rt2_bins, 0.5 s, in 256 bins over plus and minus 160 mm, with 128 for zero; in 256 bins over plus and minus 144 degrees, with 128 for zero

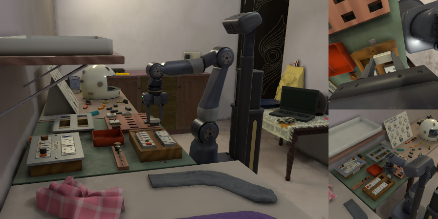R 320 24 78, 0 -1 -100, -100 -3 0, 47. Base. Camera 614 1330 462, -24 -94 -25, -97 25 1

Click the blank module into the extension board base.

0 121 157 125 128 128 128 168 128 128 128
